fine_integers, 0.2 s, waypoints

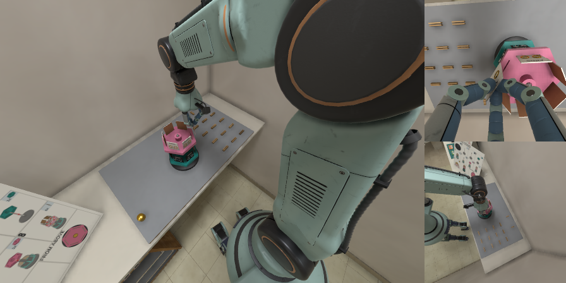R 420 64 1095, 0 -3 -100, 21 98 -3, 0, tips 0 -8 147, 5 5 147, -7 5 147. Base. Camera 38 176 1498, 52 -27 -81, -46 -89 0
41971,6381,109463,3387,31152,-516,0,0,-751,14724,544,522,14705,-691,541,14671,0,0,0

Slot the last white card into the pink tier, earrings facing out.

41915,7979,109612,2463,31371,-515,0,0,141,14298,-346,-219,14096,100,-65,14189,-2,2,0
